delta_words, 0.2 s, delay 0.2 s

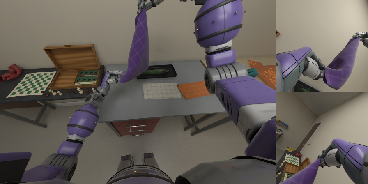R 15 110 461, -64 75 19, -71 -67 21, 0, tips 16 48 124, 28 50 126, 7 52 126, -10 43 56. L -88 381 395, 94 -1 34, 31 42 -85, 0, tips 16 -38 125, 22 -49 125, 6 -49 126, -11 -43 56. Base. Head -5 55. Camera 1424, 0 82 57, 100 0 0

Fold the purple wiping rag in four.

R right 39 down 29 away 2 cw 2 tipright 1t503529485i491485493m498486492r500499500 L left 25 up 40 away 6 tipaway 6 cw 1 tipleft 14t502469485i497515493m499515491r500500500 B500500500
